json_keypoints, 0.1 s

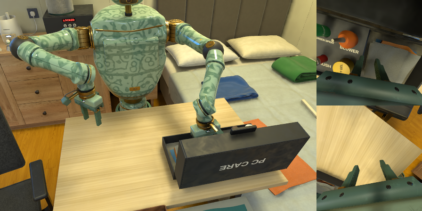R 501 -217 180, 0 0 -100, -71 -70 0, 61. L 644 233 63, 8 13 -99, 6 -99 -12, 32. Base. Camera 1301 -121 811, -79 18 -59, 22 98 0
{"right": {"points": [500.6, -217.2, 300.5, 529.9, -188.8, 180.6, 472.1, -245.5, 180.3]}, "left": {"points": [634.4, 218.2, 181.9, 645.6, 207.6, 60.1, 642.7, 259.0, 66.4]}, "base": [0.0, 0.0, 0.000]}

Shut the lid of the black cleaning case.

{"right": {"points": [500.5, -217.4, 300.5, 529.8, -189.0, 180.6, 472.0, -245.7, 180.4]}, "left": {"points": [629.4, 220.9, 194.1, 643.8, 208.6, 72.9, 640.7, 260.0, 78.3]}}
